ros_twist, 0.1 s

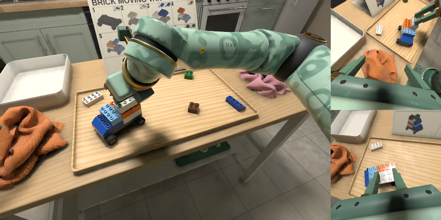R 559 -42 116, 57 25 -78, 40 -92 0, 36. L 560 232 150, 26 -56 -78, -91 -40 -1, 110. Base. Head -21 45. Camera 222 -28 381, 66 -25 -71, -35 -94 0

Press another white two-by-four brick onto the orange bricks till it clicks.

right_twist: {linear: {x: 0.002, y: -0.001, z: -0.020}, angular: {x: 0.00, y: 0.00, z: 0.00}}
right_gripper: {position: 0.036}
left_twist: {linear: {x: 0.000, y: 0.000, z: 0.000}, angular: {x: 0.00, y: 0.00, z: 0.00}}
left_gripper: {position: 0.110}
cmd_vel: {linear: {x: 0.000, y: 0.000}, angular: {z: 0.00}}
head: {pan: 0.00, tilt: 0.00}
